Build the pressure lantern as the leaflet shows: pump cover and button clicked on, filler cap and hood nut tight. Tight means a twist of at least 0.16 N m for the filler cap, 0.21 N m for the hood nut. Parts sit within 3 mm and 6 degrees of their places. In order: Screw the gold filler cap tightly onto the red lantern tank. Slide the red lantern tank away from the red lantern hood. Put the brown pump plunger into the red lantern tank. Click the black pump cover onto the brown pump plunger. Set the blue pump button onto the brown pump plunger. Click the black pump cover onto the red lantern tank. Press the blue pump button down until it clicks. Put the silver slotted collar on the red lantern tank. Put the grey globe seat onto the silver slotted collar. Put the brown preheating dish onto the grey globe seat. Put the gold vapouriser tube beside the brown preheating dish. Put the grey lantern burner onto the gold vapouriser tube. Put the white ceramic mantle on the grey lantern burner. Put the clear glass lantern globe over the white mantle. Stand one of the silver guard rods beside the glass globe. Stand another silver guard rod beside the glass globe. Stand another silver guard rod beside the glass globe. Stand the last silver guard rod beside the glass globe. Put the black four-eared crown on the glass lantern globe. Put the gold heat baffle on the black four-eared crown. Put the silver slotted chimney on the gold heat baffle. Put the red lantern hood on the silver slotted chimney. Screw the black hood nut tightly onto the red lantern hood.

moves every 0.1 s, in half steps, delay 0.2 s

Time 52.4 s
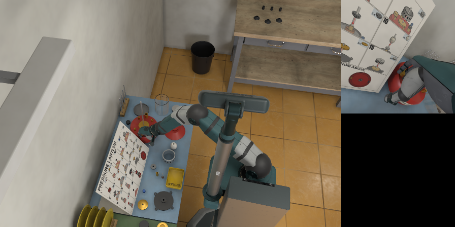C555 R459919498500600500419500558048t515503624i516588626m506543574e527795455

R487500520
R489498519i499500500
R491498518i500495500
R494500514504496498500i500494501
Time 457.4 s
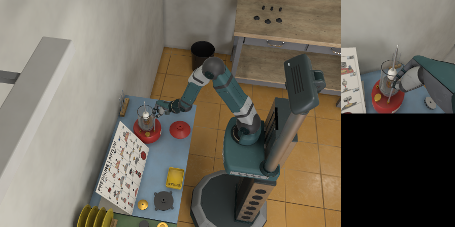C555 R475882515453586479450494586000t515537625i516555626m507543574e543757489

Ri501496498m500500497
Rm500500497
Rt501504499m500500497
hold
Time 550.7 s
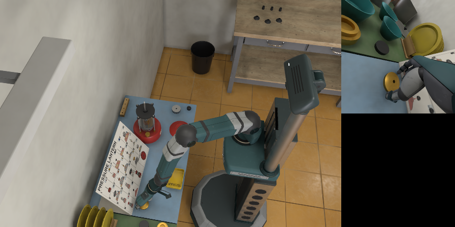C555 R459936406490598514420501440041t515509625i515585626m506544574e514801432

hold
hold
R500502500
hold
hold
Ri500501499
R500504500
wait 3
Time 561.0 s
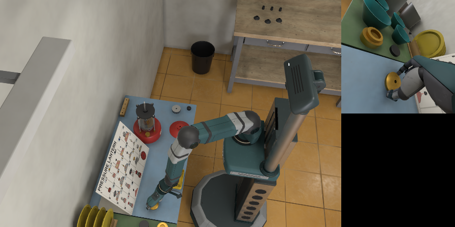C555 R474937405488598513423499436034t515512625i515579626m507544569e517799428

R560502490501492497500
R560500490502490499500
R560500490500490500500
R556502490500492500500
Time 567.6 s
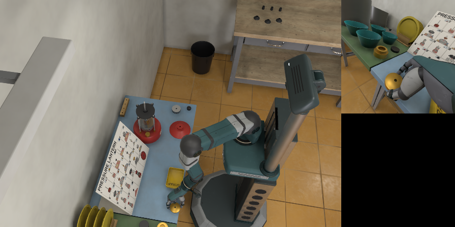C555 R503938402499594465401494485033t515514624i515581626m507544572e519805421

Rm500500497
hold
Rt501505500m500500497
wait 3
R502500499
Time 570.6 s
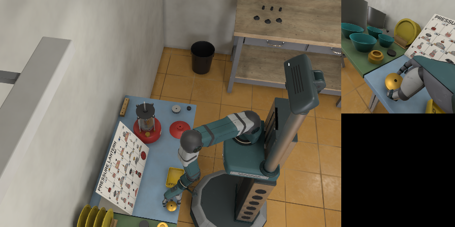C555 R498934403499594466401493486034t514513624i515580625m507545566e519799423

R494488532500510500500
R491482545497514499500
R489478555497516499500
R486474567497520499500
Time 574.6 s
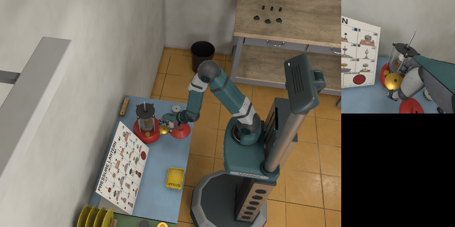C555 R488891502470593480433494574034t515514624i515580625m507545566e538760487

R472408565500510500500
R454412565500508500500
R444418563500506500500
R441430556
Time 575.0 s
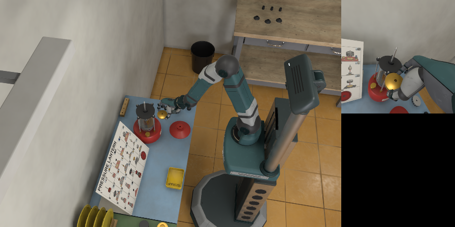C555 R485872514468593483440494580034t515514624i515580625m507545566e556748483

R443442546500502500500
R452462530
R468480516
R483492506
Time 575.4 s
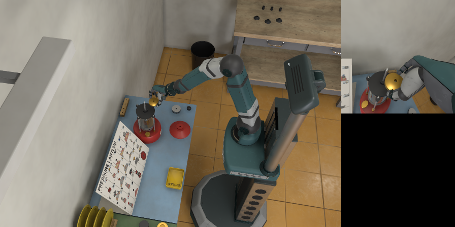C555 R473858525468593484442494581034t515514624i515580625m507545566e560746482

hold
hold
hold
hold
hold
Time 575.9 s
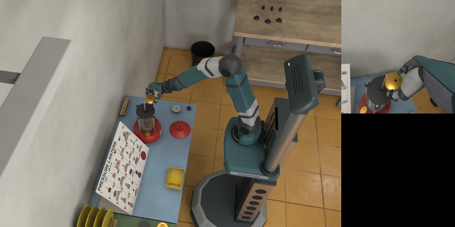C555 R470857526468593483442494581034t515514624i515580625m507545566e559747483

hold
R492500497500498500500
R483500497
R469500495500496500500
R462502494500494500500
R463500494
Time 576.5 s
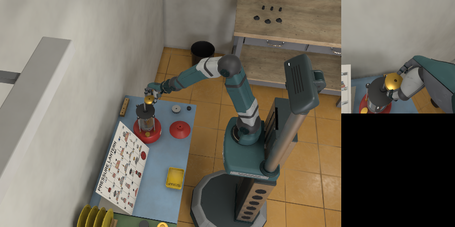C555 R467857526468593483441494580034t515514624i515580625m507545566e558747483

R475502494500496500500
R487504497
R496508500
R500514500
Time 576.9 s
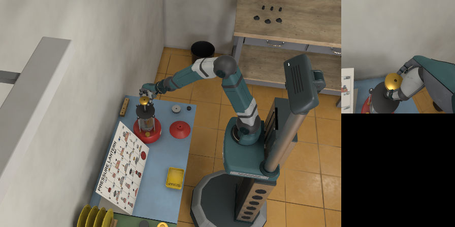C555 R461857525469593482438494578034t515514624i515580625m507545566e554749484

R500518500
R500518500
R500518500
R500526500
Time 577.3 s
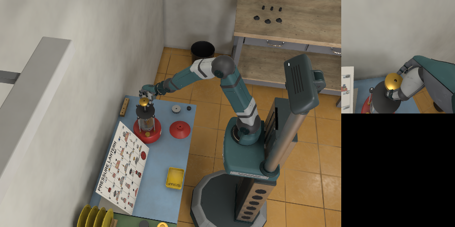C555 R461860525469593482438494578034t515514624i515580625m507545566e552751484

R500536500
R500550500
R500560500
R500552500
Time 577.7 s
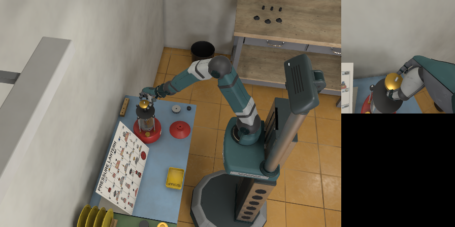C555 R461866525469593482438494578034t515514624i515580625m507545566e549753486

R501538502
R503524501
R502516499t502506500
R500508500
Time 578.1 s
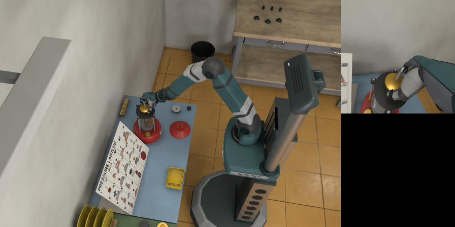C555 R461876525469593482438494578034t515513624i515580625m507545566e543758489

hold
hold
hold
hold
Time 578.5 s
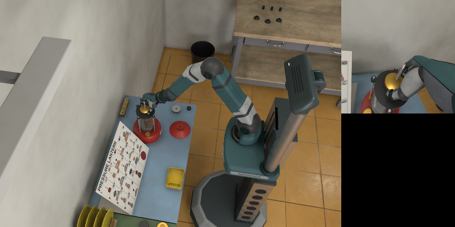C555 R461878525469593482438494578034t516514624i515580625m507545566e542759490

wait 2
R500500500t500503500i501497500
R500498500t499500500i500499500
Rt500498500i500502500
R501496502t500496500i499504500
R509494505500502500500t500493500i500508500m500500502
R521492512498506501500m500499505
R542488526498510501500i501504500m500500506
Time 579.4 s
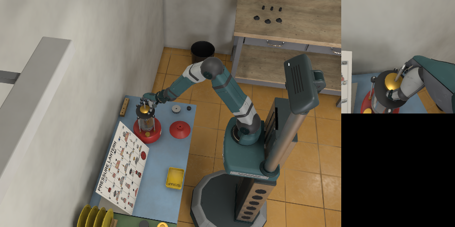C555 R461877525469593482438494578037t516511624i515582625m507545566e542759490

R562484536497516499500m500500505
R578492546496520500500m500500504
R585510550496522500500
R578542549497520499500
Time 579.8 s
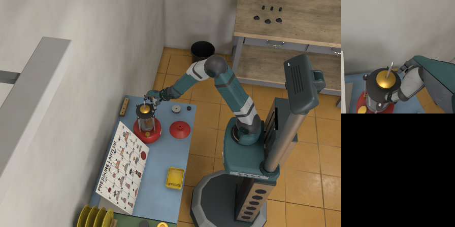C555 R468875529468593483444495582046t516506624i515588625m507544571e547756491

R567572545496518497500
R554590542496516497500
R548596543499514498500
R548594548501514497500
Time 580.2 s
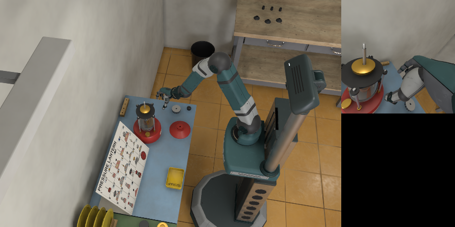C555 R484882538466593486456498590046t516505624i515588625m507544574e549757497

R548590552501514497500
R550588556501514497500
R552586559501516497500
R552584561499516498500
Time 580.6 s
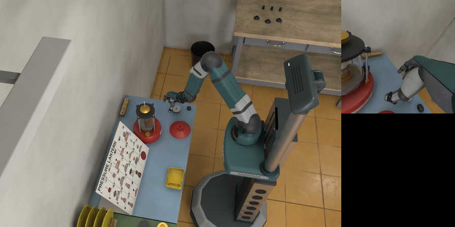C555 R493901547466593488465499594046t516505624i515588625m507544574e543769510

R552580561499516498500
R549572558501514497500
R543562550501512497500
R531548536502508499500
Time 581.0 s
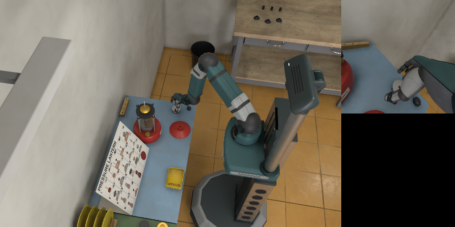C555 R503919559466594491476500597046t516505624i515588625m507544574e542784523

R520532522502506499500
R508514512
hold
R501498502500500500500
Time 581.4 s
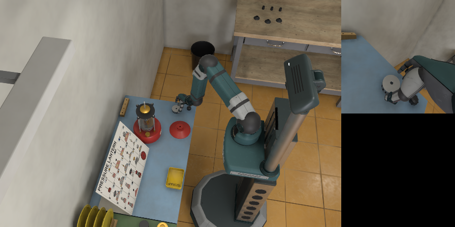C555 R509929567466594494482500598046t516505624i515588625m507544574e544794530

hold
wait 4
R494508501
R487518502500498500500
R487530502
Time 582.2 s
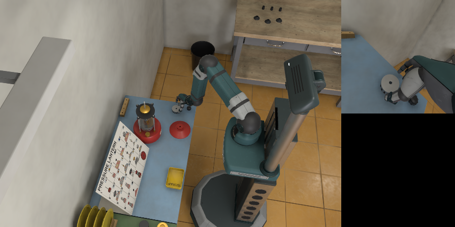C555 R509929567466594494482500598046t516505624i515588625m507544574e544794530

R493534499
R497530499
R500520500
R500510500
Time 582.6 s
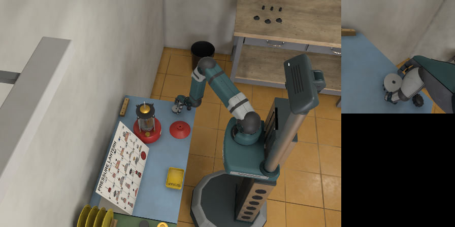C555 R507935567466594493481500598046t516505624i515588625m507544574e542799531

hold
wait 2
Rt500505500i500494500
hold
Ri500494500
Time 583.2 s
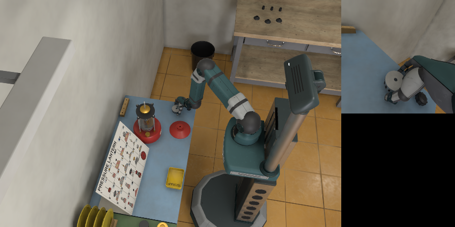C555 R507937567466594493481500598046t516505624i515588625m507544574e542802531

Rt500504500i500495500
Rt500504500i500495500
Ri500495500
Rt500501500i500498500
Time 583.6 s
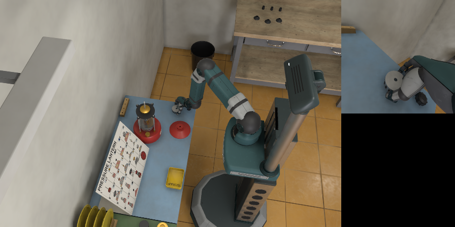C555 R507937567466594493481500598037t516510624i515581625m507544574e542802531

Rt500505500i500495500m500500499
Rt500509499i501491499m500500497
Rt500510499i501490499
R500494500t501512499i501489499m500500497
R500486500i501489499m500500497
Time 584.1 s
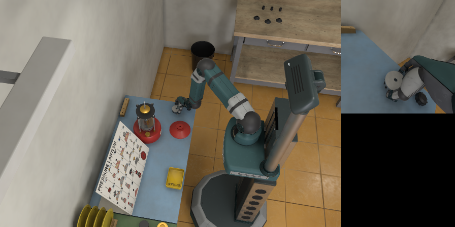C555 R507937567466594493481500598035t515512624i515579625m507544573e542802531

R500476500m500500497
R502472499m500500497
R500476500
Rm500500497
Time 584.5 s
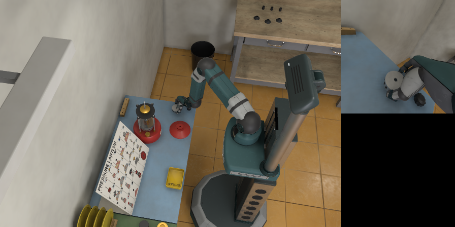C555 R507935567466594493481500598034t515512624i515579625m507544569e542800531

hold
hold
Rm500501497
hold
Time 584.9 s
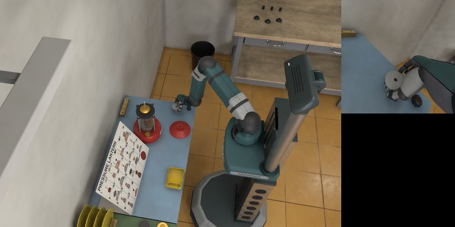C555 R507932567466594493481500598034t515512624i515579625m507544565e543797530

hold
R496488496500498500500
R490474489500496500500
R481450480500494500500
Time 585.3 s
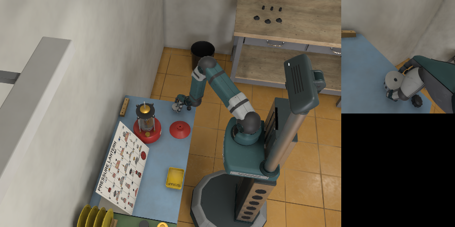C555 R507932567466594493481500598035t515512624i515579625m507545563e543797530

R472430471500492500500
R464410464500488500500
R460402460500488500500
R459398458500488500500
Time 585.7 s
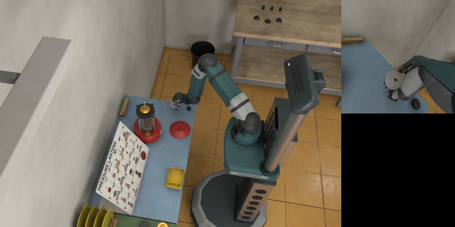C555 R503920563467594492476500597035t515512624i515579625m507545563e543788526

R456398457500486500500
R456398457499486498500
R456398457497488499500
R456398455498488501500
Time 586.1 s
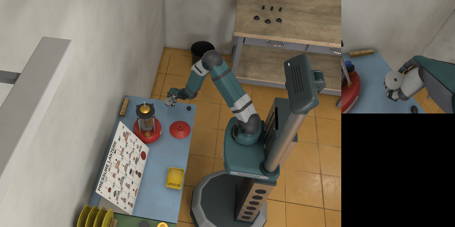C555 R495900555468594490467499595035t515512624i515578625m507545563e545771513

R454398456500486500500
R451400455500486500500
R449400456500486500500
R447402452500486500500
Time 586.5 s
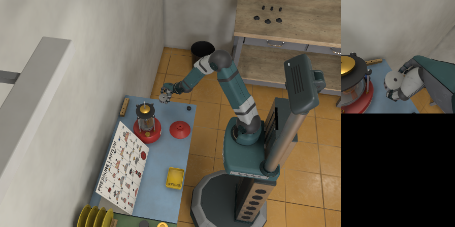C555 R486879546469594486459500591035t515512624i515578625m507545563e551757500

R445406451500486500500
R444418450498486501500
R446436453500486500500
R455462464500488500500
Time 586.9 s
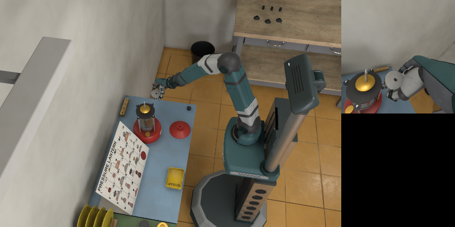C555 R476859537470594483450499587035t515512624i515578625m507545563e558749488

R467484474500492500500
R481498485
hold
R498500496
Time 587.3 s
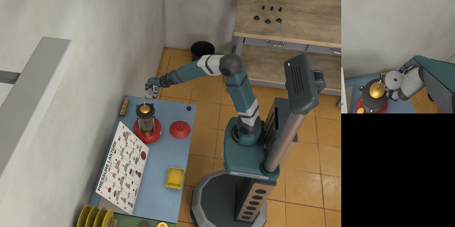C555 R468853531472594481444500583035t515512624i515578625m507545563e559747483

hold
hold
hold
hold
hold
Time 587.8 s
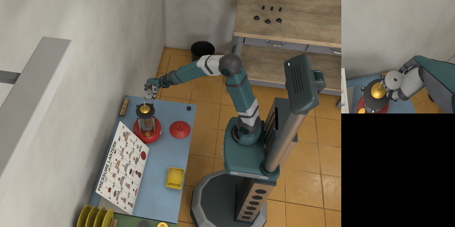C555 R468853530471594481444500583035t515512624i515578625m507545563e559747483

hold
R494502496500498500500
R487506491
R476512483500494500500
R469514477500492500500
R472512480500494500500
R480510486500496500500
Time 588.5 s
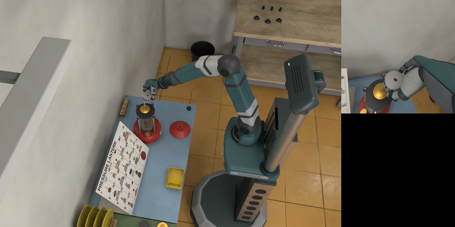C555 R465854528472594480442500582035t515512624i515578625m507545563e557748484

R489508492
R496510496
R499512498
R500516500t502511499
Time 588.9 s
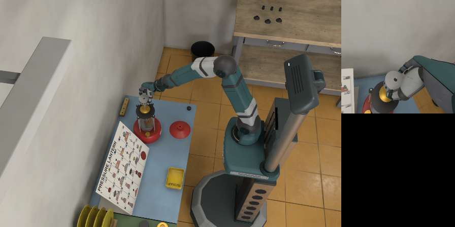C555 R461856525473594479439500579035t515512624i515578625m507545563e554750484

R500516500500500500500
R502518499
R502524499
R500530500
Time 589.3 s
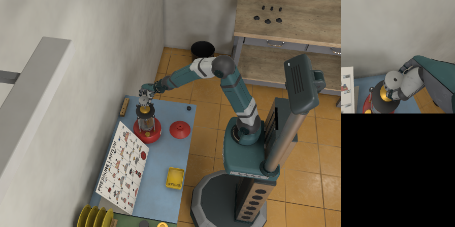C555 R461859525473594479439500579035t516512624i515578625m507545563e552751485

R500542500
R500550500
R500544500
R500530500
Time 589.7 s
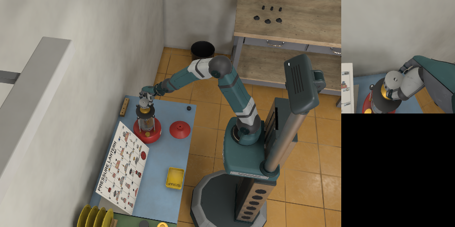C555 R461865525473594479439500579034t516512624i515579625m507545563e548753487

R500520500
R500514500
R501508502
hold
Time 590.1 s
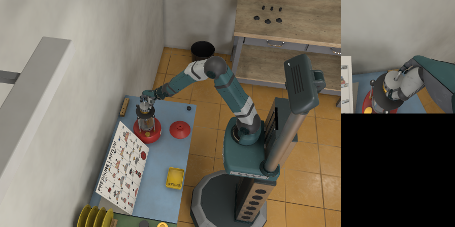C555 R461873525473594479439500579034t516512624i515579625m507545563e544756489

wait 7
R500500500t500506500i500494500
Rt499500500i500499500
R500498500t500498500i500502500
Rt500496500i500504500
R509498505500502500500t500493500i500509500m500499503
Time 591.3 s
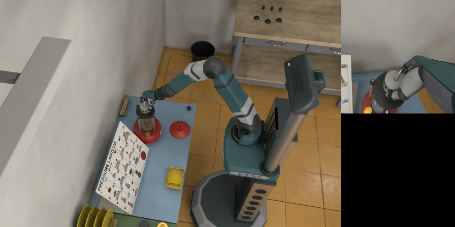C555 R461873525473594479439500579036t516511624i515579626m507545563e544757489

R524498513499506503500t499494500m500499507
R550498524501512506500t499497500i500504500m500498507
R572500533500518509500t499500500m500499507
R591512535501522511500m500500505
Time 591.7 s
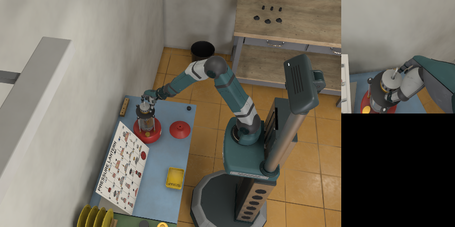C555 R464873527471594480442499581046t516505625i515588626m507544567e545756489

R598528532501522511500
R591558517500520509500
R577580502499516507500m500500501
R564598489500510504500
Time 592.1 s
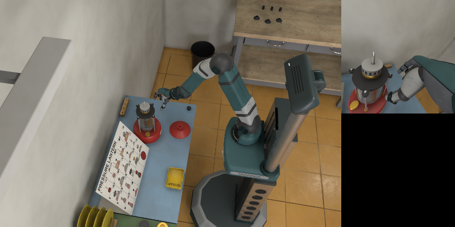C555 R482877533462591486455495589045t515506624i515588626m507543573e551754492

R554602482499508503500
R551604481498506501500
R553602485497508499500
R560598490496510497500
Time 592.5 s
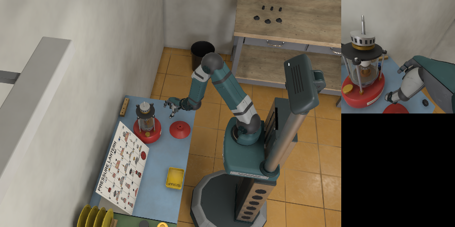C555 R494896531458590488461494592045t515506625i515588626m507543574e543763501

R567594496496512496500
R566584499496512496500
R559572502496512496500
R544550503496510497500
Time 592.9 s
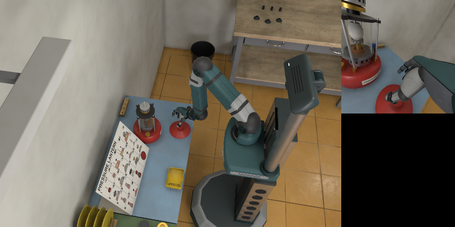C555 R506916529458590488468497595045t515506625i515588626m507543574e535781513

R529530504
R515514504499504498500
hold
hold
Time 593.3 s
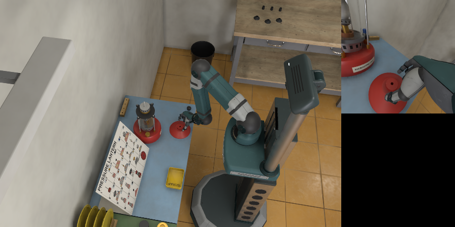C555 R514925529459591489473500596045t515506625i515588626m507543574e534792520

hold
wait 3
R495506498500498500500t500511500i500490500
R490512498
R488522499500498500500t500510500i500490500
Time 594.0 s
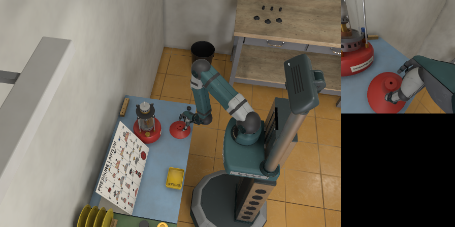C555 R514926529459591489474500596045t515506625i515587626m507543574e534793521

R491526500t500501500i500498500
R496522500t500506499i500493499m500500498
R498514501t500502500i500498500m499500500
R500508500t500503499i500494499
